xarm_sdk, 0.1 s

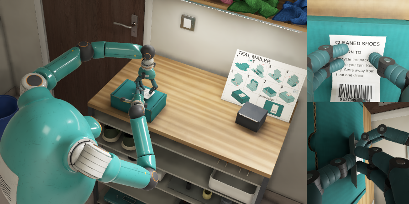R 520 135 993, 61 72 -34, 34 15 93, 0, tips 0 -11 144, 12 3 145, -12 1 146. L 591 165 975, 3 1 -100, 37 -93 0, 30, tips 0 23 144, 12 -20 145, -12 -26 144. Base. Camera -451 -1083 2261, 51 58 -64, 78 -62 6
right.set_servo_cartesian([519.9, 135.5, 992.9, 110.2, -8.5, 136.4])
right.set_gripper_position(0)
right.move_thumb(0.0, -11.1, 144.0)
right.move_index(11.5, 3.5, 145.3)
right.move_middle(-11.5, 1.3, 145.6)
left.set_servo_cartesian([591.3, 165.4, 975.5, -180.0, -1.9, 21.8])
left.set_gripper_position(200)
left.move_thumb(0.0, 23.5, 143.9)
left.move_index(11.5, -20.4, 145.0)
left.move_middle(-11.5, -26.1, 144.4)
base.move(0.0, 0.0, 0.0)

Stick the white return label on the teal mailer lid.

right.set_servo_cartesian([520.5, 135.8, 991.9, 109.7, -8.4, 136.6])
right.move_thumb(0.0, -7.6, 142.7)
right.move_index(11.5, -1.5, 143.3)
right.move_middle(-11.5, -3.4, 143.4)
left.set_servo_cartesian([590.8, 167.1, 963.5, -179.8, -1.8, 21.9])
left.set_gripper_position(85)
left.move_thumb(0.0, 18.3, 142.9)
left.move_index(11.5, -18.9, 144.5)
left.move_middle(-11.5, -20.7, 144.4)
base.move(-0.1, 0.0, 0.0)
